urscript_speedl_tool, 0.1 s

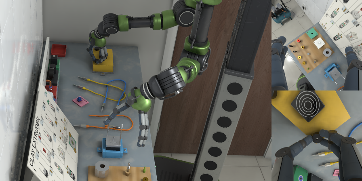R -51 1216 1829, 3 100 -1, 85 -4 -53, 14, tips 0 -17 144, 12 14 146, -12 14 146. L 78 997 1086, -34 83 -44, -80 0 61, 126, tips 0 75 145, 12 -74 147, -12 -74 147. Base. Camera 1281, 7 60 80, 99 -12 0

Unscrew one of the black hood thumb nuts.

speedl(in_tool([0.005, -0.004, -0.014, 0.01, -0.03, 1.26]), a=5) # right
rq_move(223) # right
set_thumb([0.000, 0.000, 0.000]) # right
set_index([0.000, 0.011, 0.001]) # right
set_middle([0.000, 0.010, 0.001]) # right
speedl(in_tool([0.000, 0.000, 0.000, 0.00, 0.00, 0.00]), a=5) # left
rq_move(0) # left
set_thumb([0.000, 0.000, 0.000]) # left
set_index([0.000, 0.000, 0.000]) # left
set_middle([0.000, 0.000, 0.000]) # left
set_base([0.000, 0.000, 0.00])
